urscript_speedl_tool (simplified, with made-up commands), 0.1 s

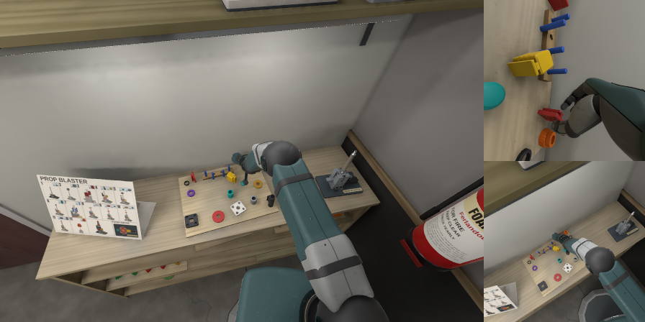R 11 871 695, 35 79 50, -82 0 57, 16, tips 15 25 124, 15 68 125, 6 43 74. Base. Head 11 51. Camera 927, 0 78 63, 100 0 0

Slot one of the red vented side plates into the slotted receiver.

speedl(in_tool([0.000, 0.000, 0.000, 0.00, 0.00, 0.00]), a=5)
rq_move(213)
set_thumb([0.000, 0.000, 0.000])
set_index([0.000, 0.000, 0.000])
set_middle([0.000, 0.000, 0.000])
set_base([0.000, 0.000, 0.00])
set_head([0.00, 0.00])
